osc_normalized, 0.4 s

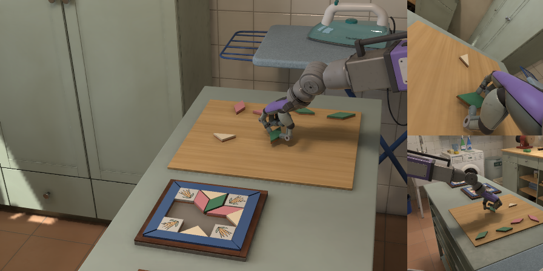R 676 -123 24, 0 0 -100, 91 -41 0, 11, tips 17 25 104, 17 69 105, 7 33 74, -8 29 68, -17 31 59. Base. Camera 286 1260 814, 35 -80 -48, -92 -38 -4

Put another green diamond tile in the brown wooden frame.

[0.068, 0.418, 0.074, 0.000, -0.003, -0.070, 1.00, 0.000, 0.000, 0.000, 0.000, 0.000, 0.000, 0.000, 0.001, -0.009, 0.001, 0.001, -0.009, 0.000, 0.000, 0.000, 0.000, 0.000, 0.000]
